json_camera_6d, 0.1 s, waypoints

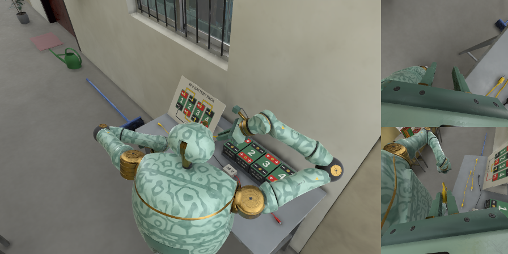R 125 40 1102, -70 27 66, 37 -65 66, 13. L -222 194 1458, -36 54 76, 36 -67 65, 39. Base. Camera 1265, -3 -71 -70
{"right": {"position": [0.125, 0.040, 1.102], "rotation": [-0.615, -0.706, -0.352, 0.372, -0.653, 0.660], "gripper": 0.013}, "left": {"position": [-0.222, 0.194, 1.458], "rotation": [-0.858, -0.512, -0.048, 0.362, -0.668, 0.650], "gripper": 0.039}, "base": [0.000, 0.000, 0.000]}

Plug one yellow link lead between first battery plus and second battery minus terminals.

{"right": {"position": [0.126, 0.040, 1.104], "rotation": [-0.615, -0.706, -0.351, 0.380, -0.655, 0.653], "gripper": 0.000}, "left": {"position": [-0.222, 0.195, 1.458], "rotation": [-0.858, -0.512, -0.048, 0.362, -0.668, 0.650], "gripper": 0.039}, "base": [0.000, 0.000, 0.000]}
